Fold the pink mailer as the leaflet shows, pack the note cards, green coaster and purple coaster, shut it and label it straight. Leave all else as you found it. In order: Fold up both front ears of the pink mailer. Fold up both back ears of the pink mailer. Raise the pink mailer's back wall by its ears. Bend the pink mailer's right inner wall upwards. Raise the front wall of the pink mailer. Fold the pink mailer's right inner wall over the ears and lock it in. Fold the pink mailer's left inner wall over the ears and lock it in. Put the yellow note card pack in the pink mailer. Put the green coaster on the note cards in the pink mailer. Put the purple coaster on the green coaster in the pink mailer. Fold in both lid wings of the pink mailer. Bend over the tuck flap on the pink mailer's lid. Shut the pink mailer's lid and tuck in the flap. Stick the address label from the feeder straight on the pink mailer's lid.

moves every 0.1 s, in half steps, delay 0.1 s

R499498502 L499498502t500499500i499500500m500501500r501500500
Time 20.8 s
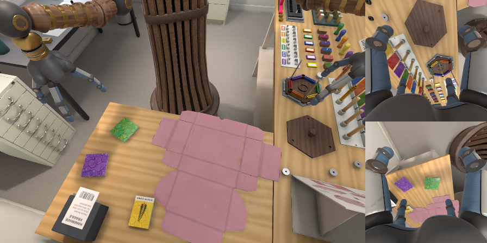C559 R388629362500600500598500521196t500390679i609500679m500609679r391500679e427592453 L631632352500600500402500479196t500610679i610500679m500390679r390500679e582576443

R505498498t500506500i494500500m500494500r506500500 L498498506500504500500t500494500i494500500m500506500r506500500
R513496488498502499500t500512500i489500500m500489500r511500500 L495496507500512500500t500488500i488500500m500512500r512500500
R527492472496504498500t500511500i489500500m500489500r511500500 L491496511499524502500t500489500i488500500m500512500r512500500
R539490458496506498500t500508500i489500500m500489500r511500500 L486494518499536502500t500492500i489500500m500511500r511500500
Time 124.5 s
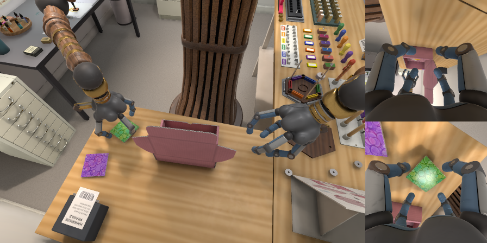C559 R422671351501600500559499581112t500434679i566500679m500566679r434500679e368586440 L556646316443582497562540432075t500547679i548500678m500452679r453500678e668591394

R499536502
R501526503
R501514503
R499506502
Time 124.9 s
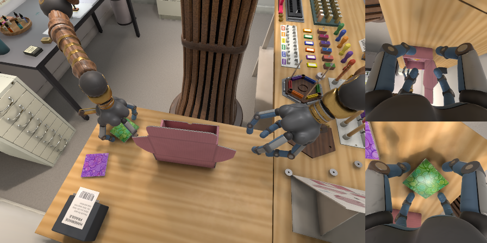C559 R422677351501600500559499581112t500434679i566500679m500566679r434500679e370588440 L556646316443582497562540432075t500547679i548500678m500452679r453500678e668591394

R499502502
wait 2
Rt500503500i497500500m500497500r503500500
Rt500508500i492500500m500492500r508500500
Rt500512500i488500500m500488500r512500500
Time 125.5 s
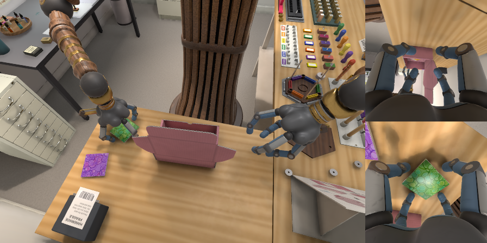C559 R422677351500600500559500581109t500436679i565500679m500564679r436500679e370589440 L556646316443582497562540432075t500547679i548500678m500452679r453500678e668591394

Rt500502500i498500500m500499500r502500500
Rt500503499i495500499m500496499r505500499
Rt500505498i492500498m500492498r509500498
Rt500509498i487500497m500486497r513500497
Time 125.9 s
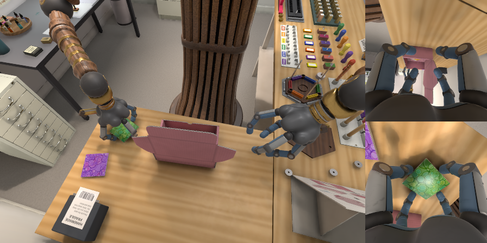C559 R422677351500600500559500581092t500444678i556500678m500556678r444500678e370589440 L556646316443582497562540432075t500547679i548500678m500452679r453500678e668591394

Ri489500498m500488498
Rr511500498
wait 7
R502500501
hold
R501500503
hold
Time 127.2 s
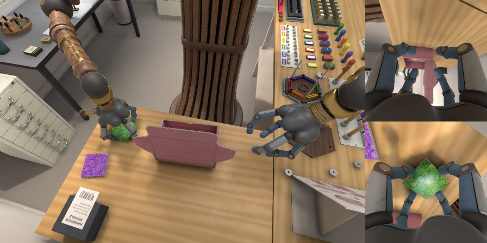C559 R422677351500600500559500581091t500445678i555500678m500555678r444500678e370589440 L556646316443582497562540432075t500547679i548500678m500452679r453500678e668591394

hold
R499498502
R499494502
R501484503
R501472503
R501458503
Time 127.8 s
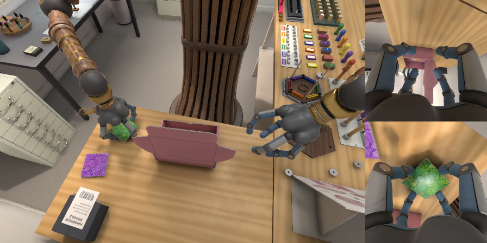C559 R422675351500600500559500581091t500445678i555500678m500555678r444500678e370588440 L556646316443582497562540432075t500547679i548500678m500452679r453500678e668591394

R506446500500504500500
R525440497500510500500
R542438491500516500500
R564444487502522501500
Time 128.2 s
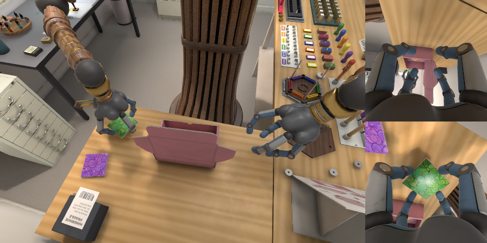C559 R425664351500600500563500577091t500445678i555500678m501555678r444500678e368585439 L556645316443582497562540432075t500547679i548500678m500452679r453500678e668591394

R582454484502528501500
R596464481500528500500
R602470479498524499500
R602480477498516499500
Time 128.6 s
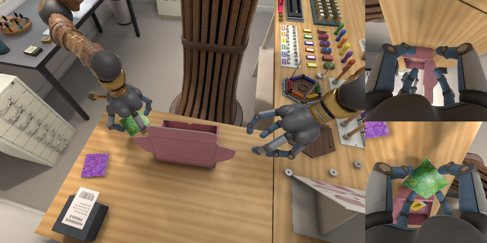C559 R447654346500600500579500561091t500445678i555500678m500555678r444500678e376590423 L556646316443582497562540432075t500547679i548500678m500452679r453500678e668591394

R602490477497510501500m499490498
R603496475
R606498474496500498500
R606498474
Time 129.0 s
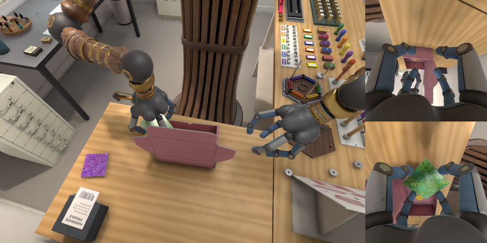C559 R470653340500600499582501558091t500445678i555500678m500555678r444500678e389595406 L556646316443582497562540432075t500547679i548500678m500452679r453500678e668591394

R600498476496500500500
R591498479
R577498482
R555498488496498498500
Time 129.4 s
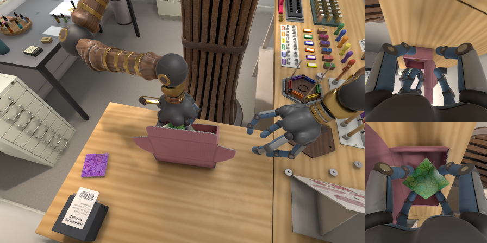C559 R490653334499600497582503558091t500445678i555500678m500556678r444500678e403596392 L556646316443582497562540432075t500547679i548500678m500452679r453500678e668591394

R533498494
R513498499
hold
hold
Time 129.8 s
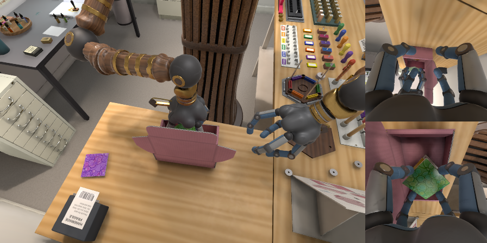C559 R494653333499600496581503558091t500445678i555500678m500556678r444500678e407597390 L556646316443582497562540432075t500547679i548500678m500452679r453500678e668591394

hold
R499504497
R497512492
R496524490
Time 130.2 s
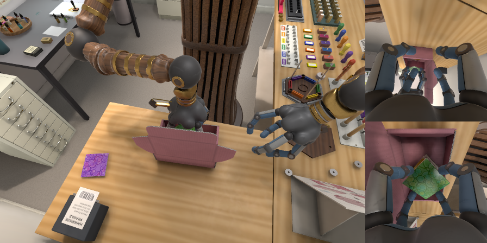C559 R494654332499600496581503558091t500445678i555500678m500556678r444500678e407597390 L556646316443582497562540432075t500547679i548500678m500452679r453500678e668591394

R496536488
R497546490e506506502
R497550497
R498548499
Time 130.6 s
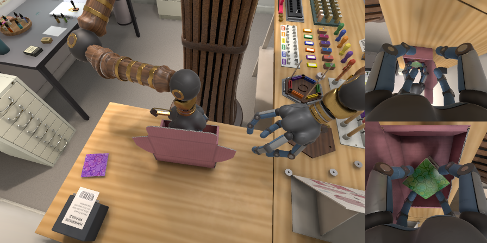C559 R494664330499600496581503558091t500445678i555500678m500556678r444500678e408599391 L556646316443582497562540432075t500547679i548500678m500452679r453500678e668591394

R499540502
R498530504
R497520501
R497510501
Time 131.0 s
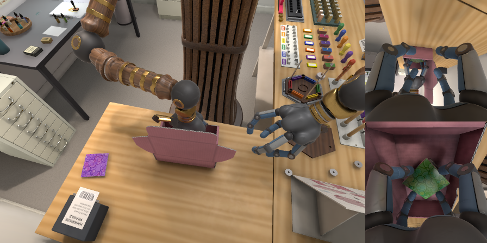C559 R494672329499600496581503558091t500445678i555500678m500556678r444500678e409601393 L556646316443582497562540432075t500547679i548500678m500452679r453500678e668591394

R499504502
hold
R498500504
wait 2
R499500502t500505499i493500499m500492498r508501498
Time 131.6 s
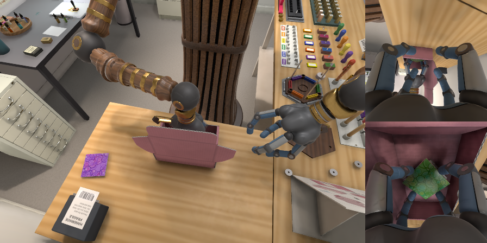C559 R494673329499600496581503558091t500445678i555500678m500555678r444499678e409602393 L556646316443582497562540432075t500547679i548500678m500452679r453500678e668591394

Rt500502500i498500500m500497500r503500500
Rt500499500i501500500m500501500r499500500
Rt500499500i501500500m500502500r499500500
Rt500498500i502500500m500502500r498500500
Rt500498500i502500500m500502500r498500500
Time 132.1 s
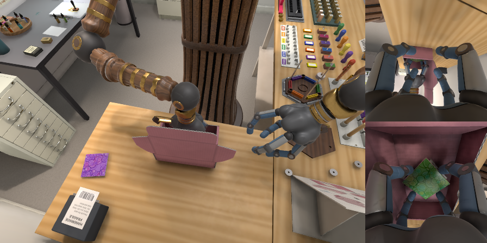C559 R494673329499600496581503558097t500442678i558499678m500558678r441499679e409602393 L556646316443582497562540432075t500547679i548500678m500452679r453500678e668591394

Rt500498500i502500500m500502500r498500500
Ri502500500m500502500
Rt500498500i502500500
Rm500501500r499500500
hold
R499492502
R498482504i501501500m500501500r499501500
R498468504
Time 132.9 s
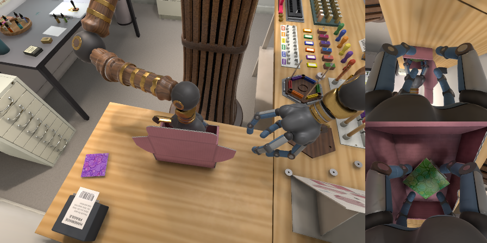C559 R494671330499600496581503558101t500440678i560500678m500560678r440500679e409601393 L556646316443582497562540432075t500547679i548500678m500452679r453500678e668591394

R498456506
R495444511
R488438519
R471444525
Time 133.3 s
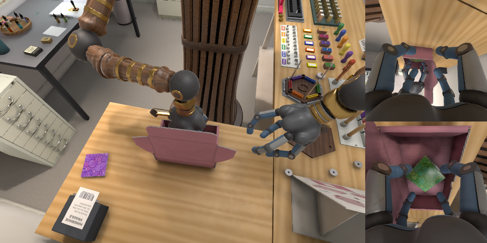C559 R493660332499600495581503558101t500440678i560500678m500560678r440500679e406598392 L556646316443582497562540432075t500547679i548500678m500452679r453500678e668591394

R450454527503500499500
R426472528
R410486530504500500500
R401496531e435484560
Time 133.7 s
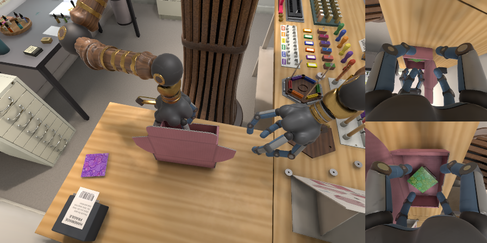C559 R478653337500600497581502558101t500440678i560500678m500560678r440500679e395596401 L556646316443582497562540432075t500547679i548500678m500452679r453500678e668591394

R397498529504500500500
R396498527
R397498525504502502500
R398496517504510502500
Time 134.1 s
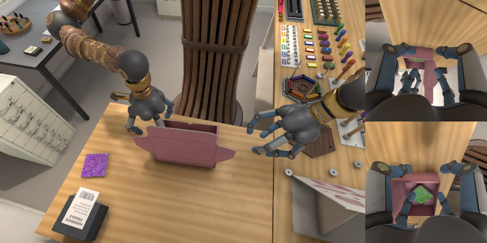C559 R456653343500600499582501558101t500440678i560500678m500560678r440500679e381592416 L556646316443582497562540432075t500547679i548500678m500452679r453500678e668591394

R399498504503518499500
R399500489502528501500 L499498502
R402500475502536501500
R408504460500540500500
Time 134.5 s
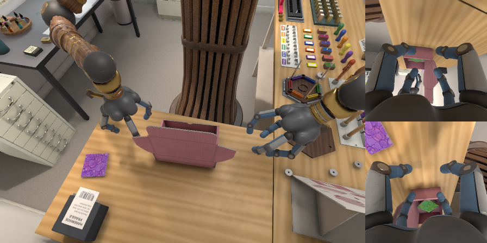C559 R434653341501600500591499541101t500440678i560500678m500560678r440500679e375591427 L556645316443582497562540432075t500547679i548500678m500452679r453500678e668591394

R413508449499540502500
R418512441499536502500
R423516434499532502500
R427520429499528502500
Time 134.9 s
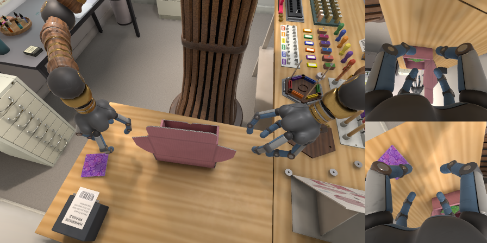C559 R418655330501600501599499517101t500440678i560500678m500560678r440500679e375591426 L556645316443582497562540432075t500547679i548500678m500452679r453500678e668591394

R432520429499526502500
R439518436497524503500
R448514447497520503500e510486461
R464510462497514503500
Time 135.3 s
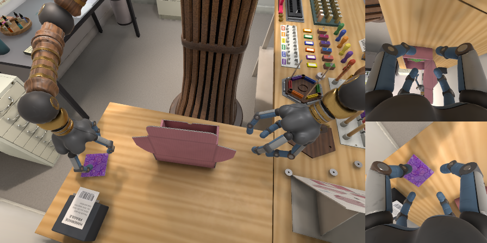C559 R402660314501600501600499496101t500440678i560500678m500560678r440500679e378588416 L556646316443582497562540432075t500547679i548500678m500452679r453500678e668591394

R477504476497508501500
R491500490497504501500
hold
hold
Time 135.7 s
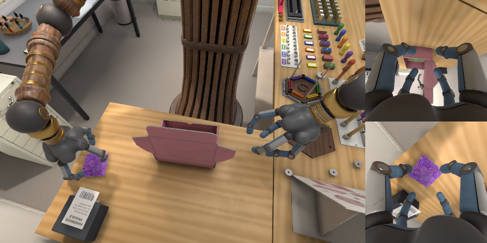C559 R399661311501600500600499492101t500440678i560500678m500560678r440500679e379587414 L556645316443582497562540432075t500547679i548500678m500452679r453500678e668591394

hold
R499508502500502500500t500496500i504500500m500504500r497500500
R499520502500504500500t500494500i506500500m500506500r494500500
R499534502499504502500
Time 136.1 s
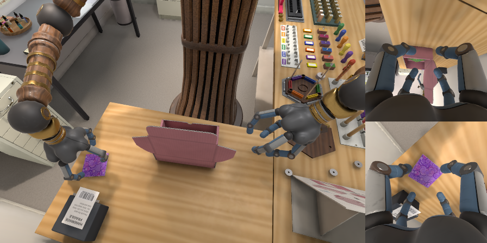C559 R399663311500600500600500490108t500436678i563500678m500563678r437500679e380588414 L556645316443582497562540432075t500547679i548500678m500452679r453500678e668591394

R500544500499506502500
R500548500500506500500i502500501
R499544502500504500500m500501501
R499534502
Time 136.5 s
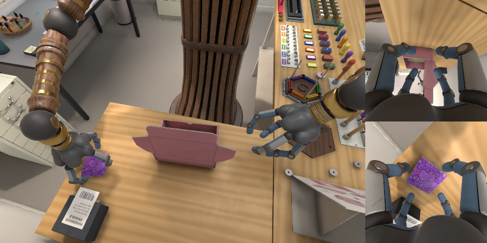C559 R399673310500600501599500487113t500434678i567500679m500566679r434500679e383592413 L556645316443582497562540432075t500547679i548500678m500452679r453500678e668591394

R501526503
R500516504
R499508502
hold
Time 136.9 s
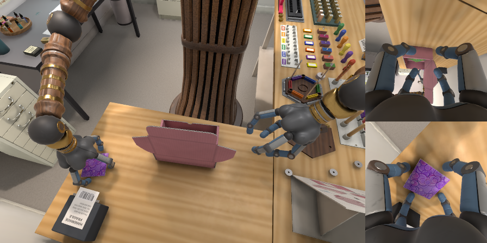C559 R399677311500600500599500487114t500434678i567500679m500567679r434500679e384594413 L556645316443582497562540432075t500547679i548500678m500452679r453500678e668591394

hold
Rt500502501i497500500m500497500r503500501
Rt500508501i491500500m500491500r508500501
Rt500512500i488500500m500488500r512500500
Rt500501500i498500500m500498500r502500500
